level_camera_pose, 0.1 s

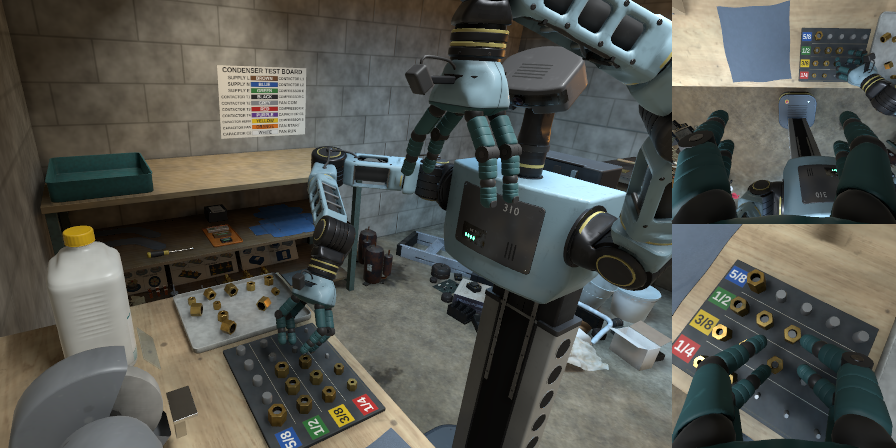R -48 515 634, -27 83 -49, -87 0 49, 33, tips 19 -25 131, 19 25 131, -19 23 130, -19 -23 130. L 152 129 476, 0 100 0, -52 0 86, 112, tips 19 66 131, 19 -66 131, -19 -66 131, -19 66 131. Base. Camera 581, 2 38 92, 100 -5 0
R488629409473583451413500549033t500500500i500500500m500500500r500500500 L538532369500600500448500586112t500500500i500500500m500500500r500500500 B500500500

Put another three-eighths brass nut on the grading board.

R480627422468582452417500556034m500502501r500498501
